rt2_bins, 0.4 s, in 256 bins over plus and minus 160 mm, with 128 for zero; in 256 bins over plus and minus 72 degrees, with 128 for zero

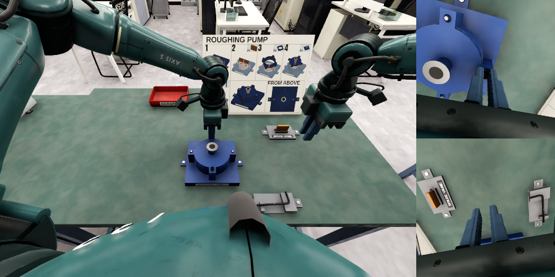R 465 -200 145, 0 0 -100, -99 -17 0, 14. L 480 66 79, -1 0 -100, 98 18 -1, 9. Base. Head 10 49. Camera 106 13 486, 65 11 -75, 17 -99 0

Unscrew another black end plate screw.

0 128 128 128 128 128 128 222 128 127 128 129 128 123 205 128 128 128 128 128
